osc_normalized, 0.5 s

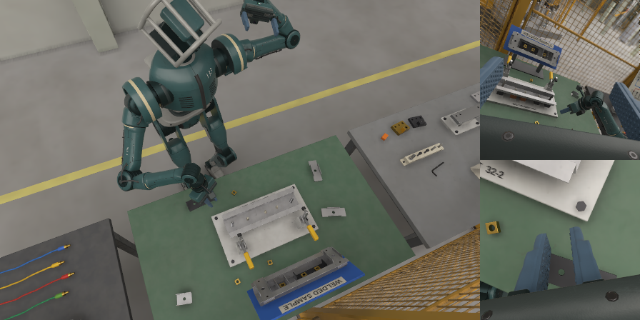R 471 -192 928, 36 13 -92, 34 -94 0, 22. L 171 274 1361, 88 -47 -7, -43 -85 31, 110. Base. Camera 825 -364 2067, -34 30 -89, 61 79 3

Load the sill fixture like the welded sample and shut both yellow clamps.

[-0.374, -0.369, -0.115, -0.003, 0.028, -0.581, 0.61, 0.000, 0.000, 0.000, 0.000, 0.000, 0.000, -1.00, 0.000, 0.000, 0.000]
